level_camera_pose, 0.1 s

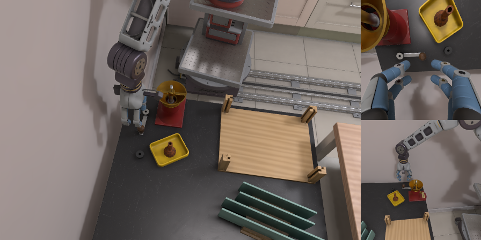R -99 818 522, 1 100 0, -14 0 -99, 43, tips 18 -29 147, 18 29 147, -18 29 147, -18 -29 147. Base. Camera 929, 5 85 52, 100 -6 0
R475705380501600500486500401043t500500500i500500500m500500500r500500500 B500500500

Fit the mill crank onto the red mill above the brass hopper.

R474712379501600500485500401043
